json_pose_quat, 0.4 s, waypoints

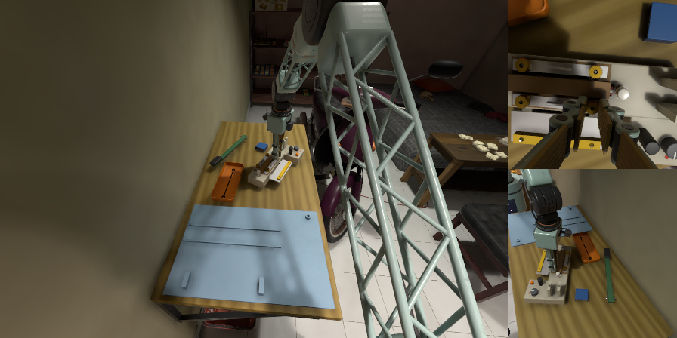R 913 166 94, 0 0 -100, 89 -47 0, 19. Camera 63 217 760, 73 6 -68, 9 -100 0
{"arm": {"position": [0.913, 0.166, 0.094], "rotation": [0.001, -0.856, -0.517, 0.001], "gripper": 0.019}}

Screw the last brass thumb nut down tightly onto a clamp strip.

{"arm": {"position": [0.913, 0.167, 0.094], "rotation": [0.001, -0.979, -0.204, 0.000], "gripper": 0.011}}
